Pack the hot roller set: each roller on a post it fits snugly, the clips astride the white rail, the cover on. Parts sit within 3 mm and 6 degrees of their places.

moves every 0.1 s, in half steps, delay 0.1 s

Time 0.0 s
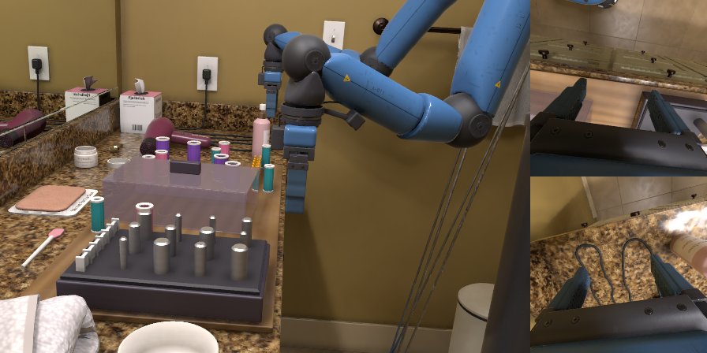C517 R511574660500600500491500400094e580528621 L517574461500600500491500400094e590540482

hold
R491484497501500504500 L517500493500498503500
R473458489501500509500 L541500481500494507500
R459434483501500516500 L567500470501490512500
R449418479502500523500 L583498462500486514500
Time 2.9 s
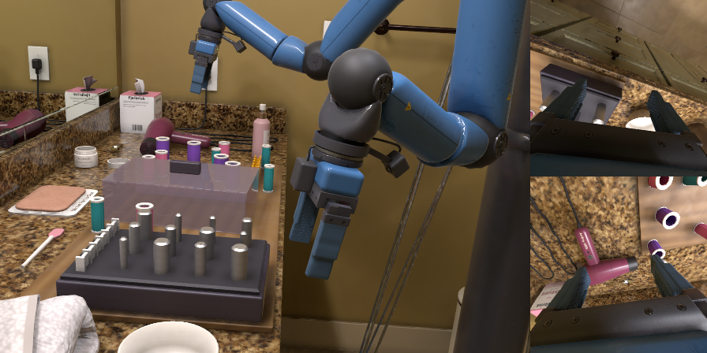C517 R459552615481598502494501400094e538525584 L518574408481598498514501401094e587542459

hold
hold
hold
hold
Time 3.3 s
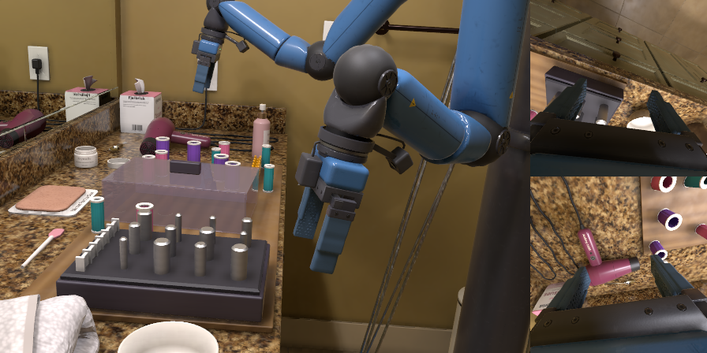C517 R461552617480598501494500400094e539525585 L519573410480598497514500401094e588542460

R484512480501500504460 B500500500
R470526465501500512460
R460536453500502522460
R451538444501502529460
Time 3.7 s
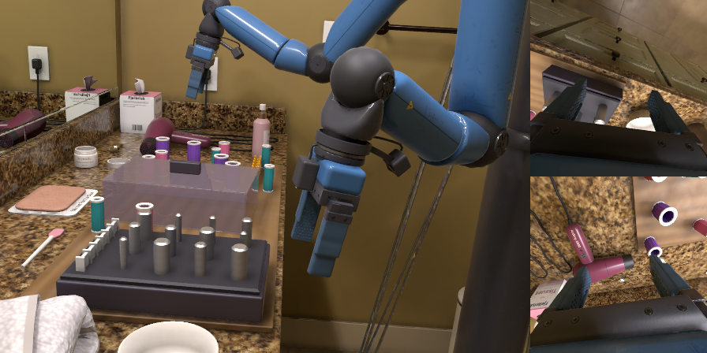C517 R454557610472596502493500400076e540527581 L519574409481598498514500401094e588542460

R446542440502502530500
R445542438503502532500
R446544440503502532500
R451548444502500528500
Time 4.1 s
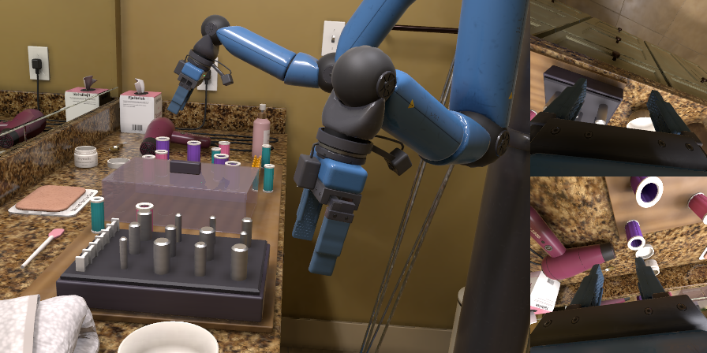C517 R442566597451587505491500400051e546532573 L519574409481598498514500401094e588542460

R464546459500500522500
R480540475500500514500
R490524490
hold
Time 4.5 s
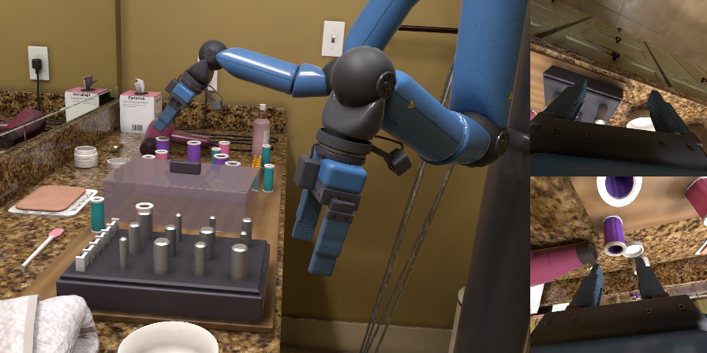C517 R437574591442581505491500400051e549534570 L519574409480598498514500401094e588542460

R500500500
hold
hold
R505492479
